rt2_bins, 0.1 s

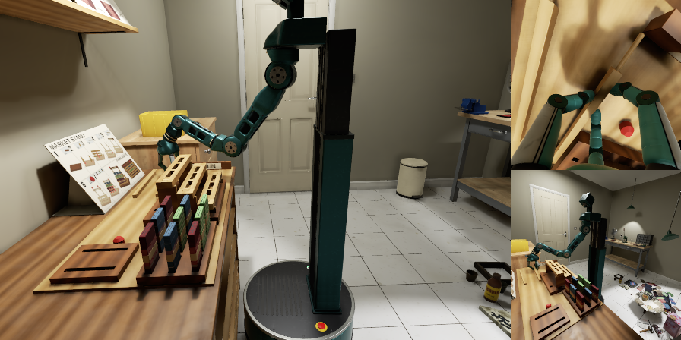R 586 -114 44, 0 -2 -100, -100 -7 0, 33, tips 0 -11 152, 28 16 154, -27 16 153. Base. Camera 132 1127 472, 5 -95 -32, -100 -4 -3

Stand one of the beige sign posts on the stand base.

0 132 136 142 113 130 131 224 128 128 128 128 128 128 128 128 128 128 128 128
